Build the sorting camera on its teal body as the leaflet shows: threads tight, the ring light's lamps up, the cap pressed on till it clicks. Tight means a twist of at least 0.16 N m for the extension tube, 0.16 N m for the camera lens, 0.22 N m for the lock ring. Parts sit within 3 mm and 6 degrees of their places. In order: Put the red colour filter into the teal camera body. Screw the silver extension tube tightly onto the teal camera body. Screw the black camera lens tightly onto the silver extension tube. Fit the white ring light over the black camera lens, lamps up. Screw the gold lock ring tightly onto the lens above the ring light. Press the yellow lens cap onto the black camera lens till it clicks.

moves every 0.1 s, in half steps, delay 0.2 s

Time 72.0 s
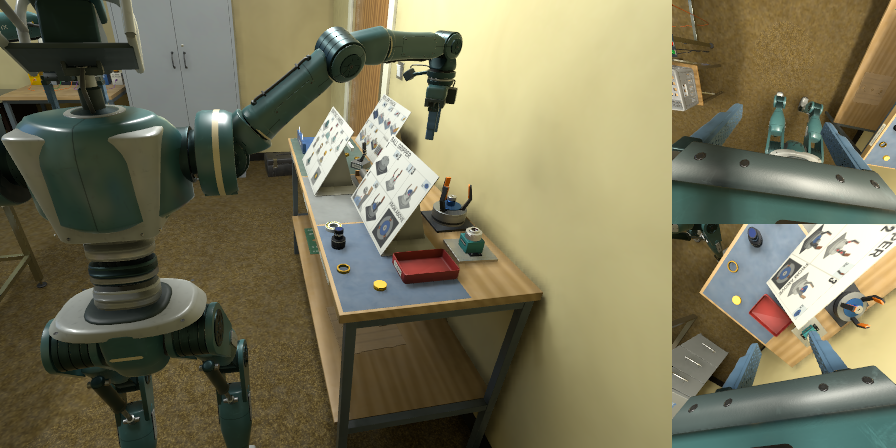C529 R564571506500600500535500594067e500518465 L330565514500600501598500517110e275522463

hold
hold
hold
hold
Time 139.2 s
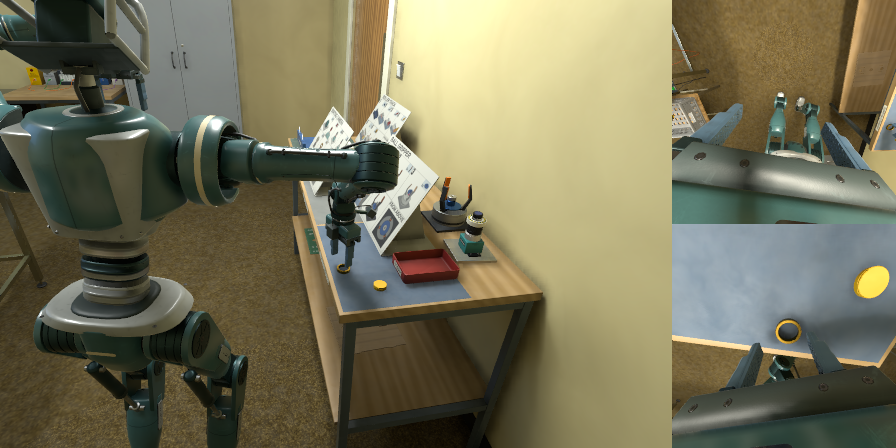C529 R508660485500600500555500417062e519562424 L352565529500600501600500491110e286522494

R504532499
R500522500
R500512500
hold
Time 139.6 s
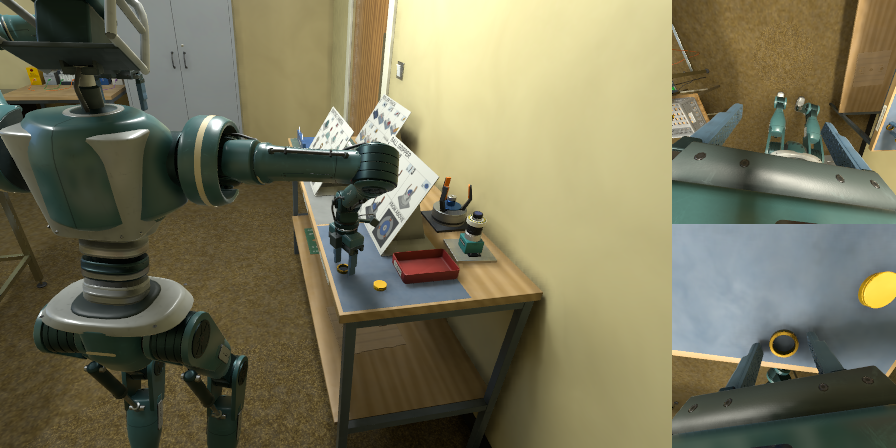C529 R510667485500600500555500417062e520564426 L352565529500600501600500491110e286522494

hold
R500500500500500500460
R500500500500500500460
R500500500500500500460
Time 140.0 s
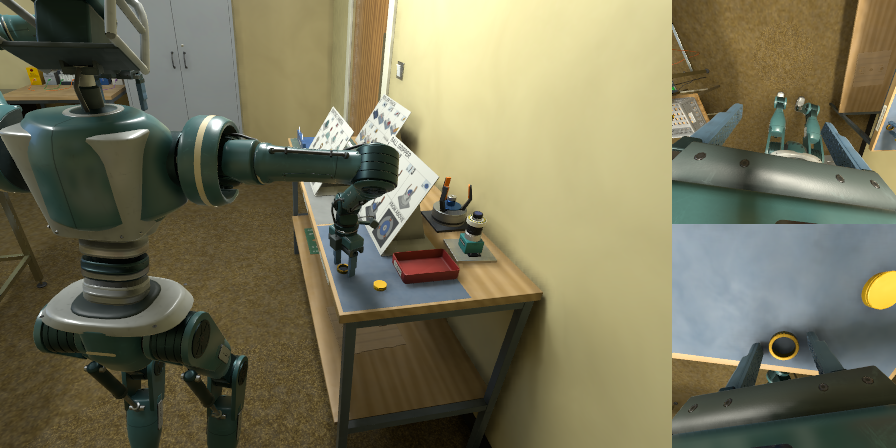C529 R510667484500600500555500417058e520564427 L352565529500600501600500491110e286522494

R500500500500500500460
R500500500500500500460
hold
hold
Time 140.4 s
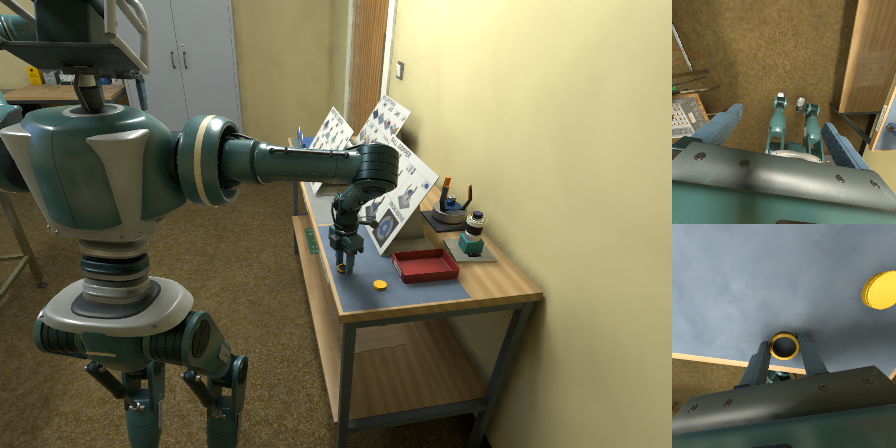C529 R510667484500600500555500417039e520564427 L352565529500600501600500491110e286522494

hold
R500472500
R500440500
R502412498500502500500
R506394499e485474449
R521386497500502502500e482482445
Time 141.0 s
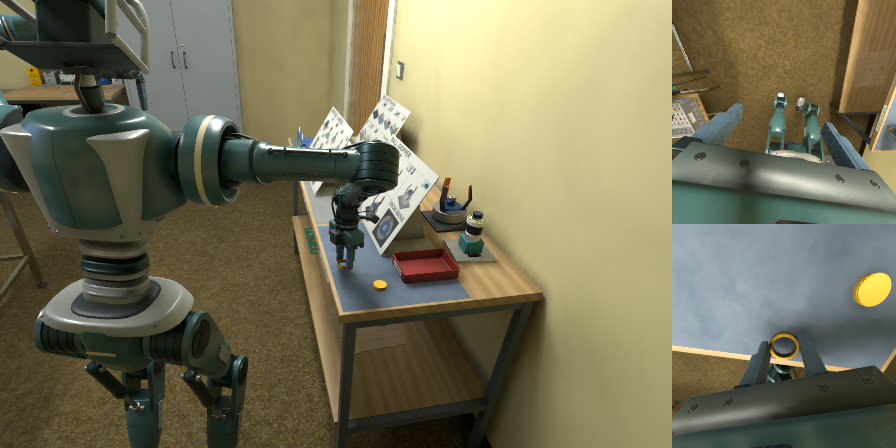C529 R510658484500600500555500417039e518560421 L352565529500600501600500491110e286522494

R535390497500504502500
R555398494
R576408493498504500500
R592424491500504500500
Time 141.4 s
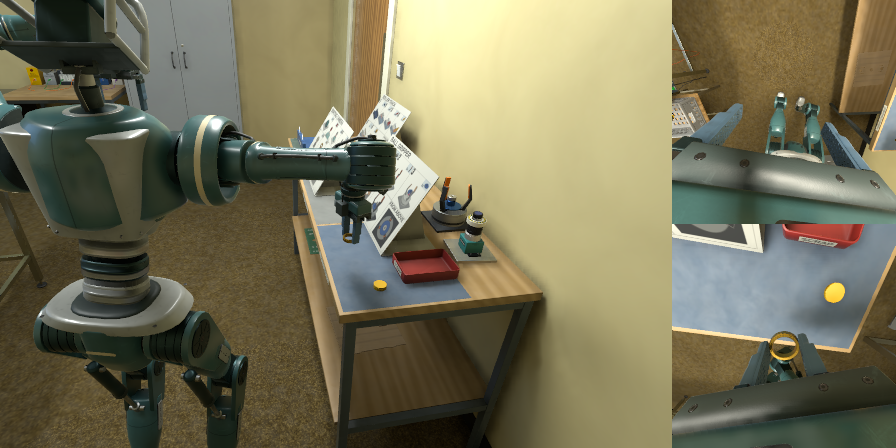C529 R516634484500600500553500415039e515556411 L352565529500600501600500491110e286522494

R604440491500504500500
R610456492500504500500e508512515
R615468490500504500500e512518526
R617480491500504498500
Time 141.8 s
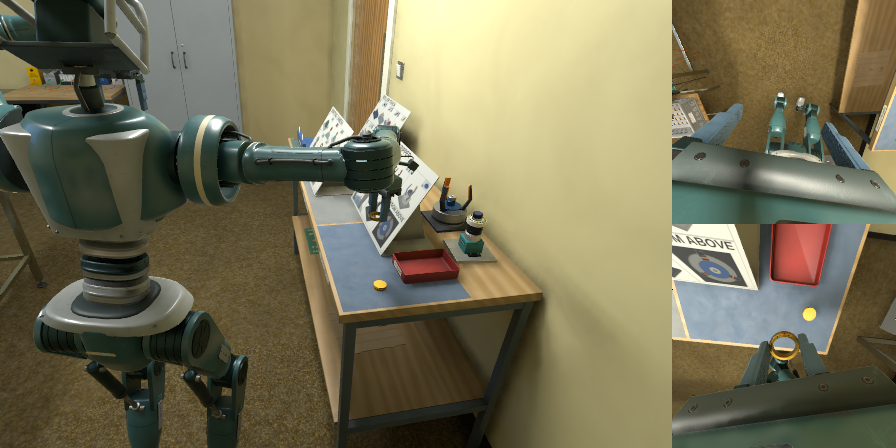C529 R537618482499600500551500414039e515557411 L352565529500600501600500491110e286522494

R619488489
R621494489498504498500
R613498490
R590502493499502496500
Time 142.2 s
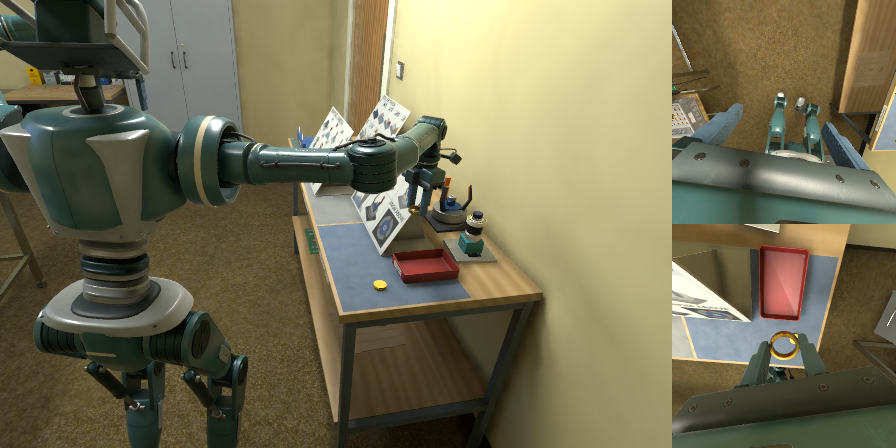C529 R563614480499600500548501412039e518561422 L352565529500600501600500491110e286522494

R561502495501502496500
R533502497
R512502500
hold
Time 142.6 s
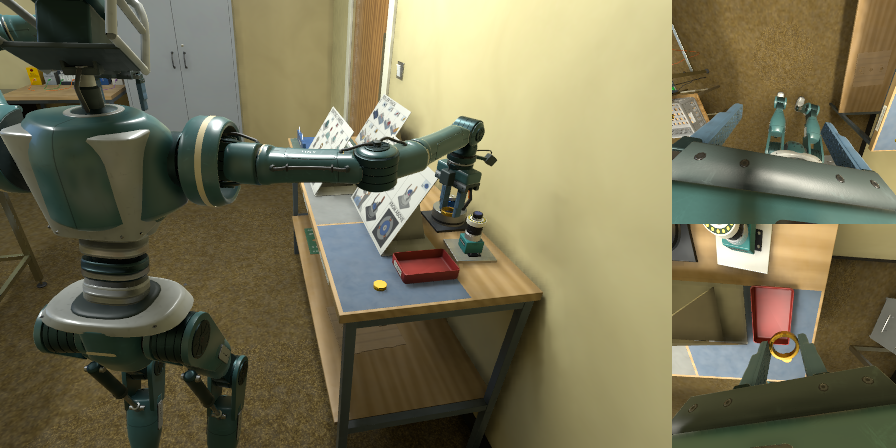C529 R580614479499600501546501411039e520565433 L352565529500600501600500491110e286522494

R500500500498500500500
hold
hold
B501499500
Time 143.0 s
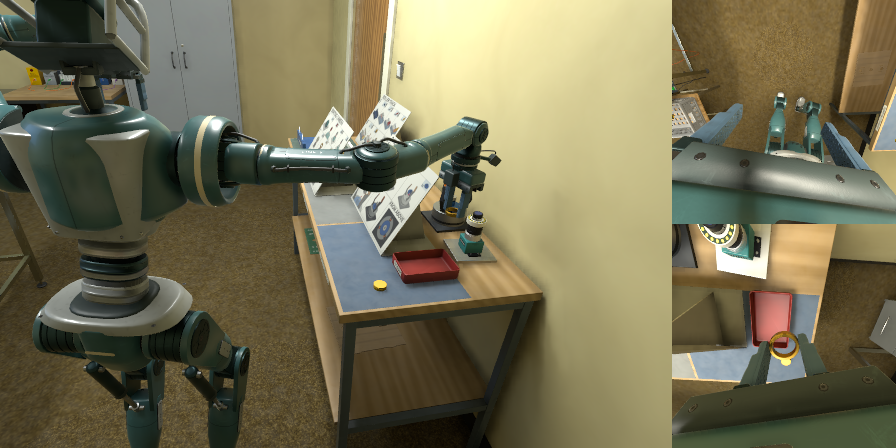C529 R580614479500600500547500411039e520566434 L352565529500600501600500491110e286522494

B504496500
B510491500
B517484500
B523478499
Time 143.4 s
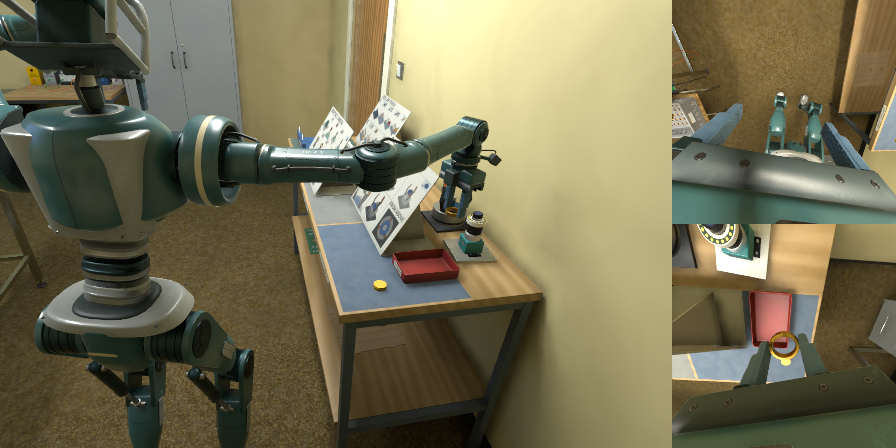C529 R582614480500600500547500411039e522566435 L353565530500600501600500491110e288522496

B528473499
B533469499
B535467499
B536467499
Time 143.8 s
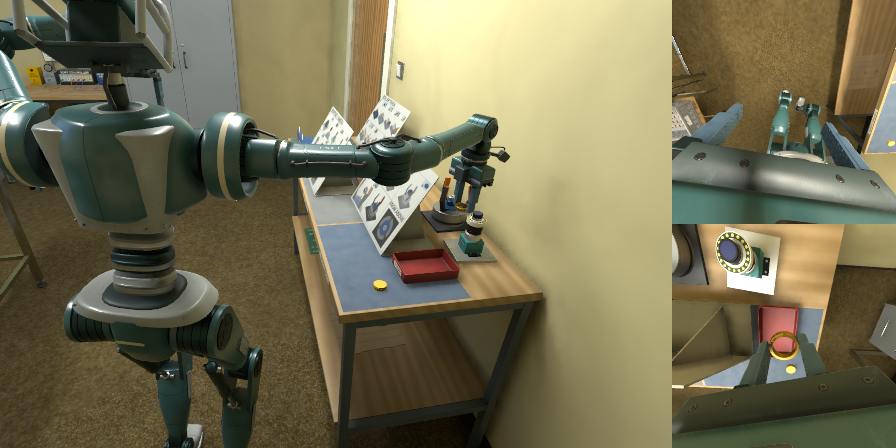C529 R593614489500600500546500411039e535566446 L364565540500600501600500491110e301522507

B535467500
B533469500
B530472499
B525476499
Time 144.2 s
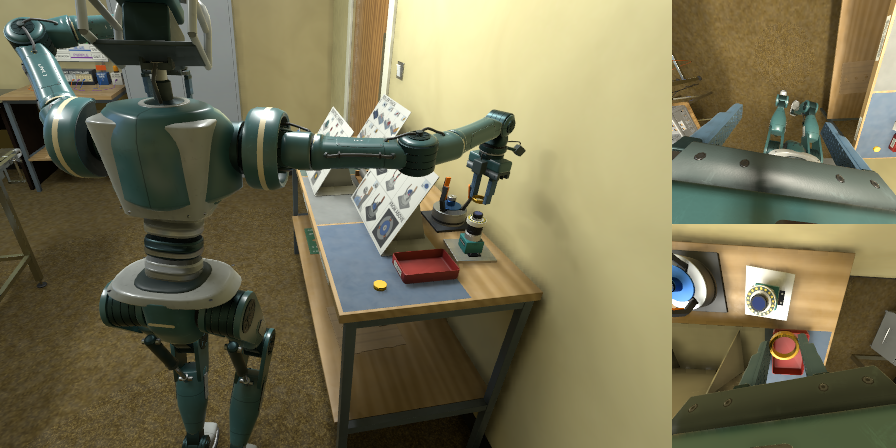C529 R609614503500600500546500411039e551566460 L381565555500600501600500491110e317522522

B519482500
B513488500
B506494500
hold
